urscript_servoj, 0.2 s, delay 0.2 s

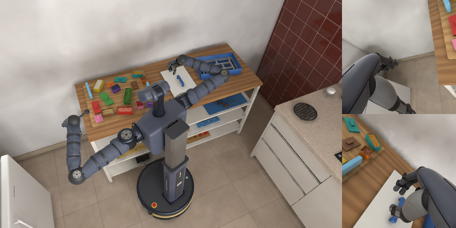R joints 45 107 -34 126 84 -63 41, 415 -428 241, 1 1 -100, 98 -18 1, 28, tips 15 26 124, 24 68 125, 6 69 125, -10 40 66, -21 39 59. L joints 93 97 -73 127 -102 77 -140, 418 414 242, 0 0 -100, -99 -15 0, 96, tips 15 12 123, 21 -106 124, 4 -106 125, -13 -107 122, -28 -104 102. Torso joints 702. Base. Camera -660 533 1572, 45 -40 -79, -65 -76 1
servoj([0.7917, 1.8648, -0.5957, 2.2040, 1.4620, -1.0971, 0.7209]) # right
rq_move(181) # right
set_thumb([0.015, 0.026, 0.124]) # right
set_index([0.024, 0.068, 0.125]) # right
set_middle([0.006, 0.069, 0.125]) # right
set_ring([-0.010, 0.040, 0.066]) # right
set_little([-0.021, 0.039, 0.059]) # right
servoj([1.6308, 1.6880, -1.2802, 2.2222, -1.7771, 1.3517, -2.4419]) # left
rq_move(0) # left
set_thumb([0.015, 0.012, 0.123]) # left
set_index([0.021, -0.106, 0.124]) # left
set_middle([0.004, -0.106, 0.125]) # left
set_ring([-0.013, -0.107, 0.122]) # left
set_little([-0.028, -0.104, 0.102]) # left
set_torso([0.702])
set_base([0.000, 0.000, 0.0000])

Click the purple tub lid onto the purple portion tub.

servoj([1.0790, 1.8045, -0.8325, 2.1981, 1.4342, -1.1845, 0.7037]) # right
set_index([0.024, 0.068, 0.126]) # right
set_little([-0.021, 0.039, 0.060]) # right
servoj([1.6303, 1.6882, -1.2808, 2.2231, -1.7782, 1.3513, -2.4410]) # left
set_base([0.000, 0.000, 0.0001])
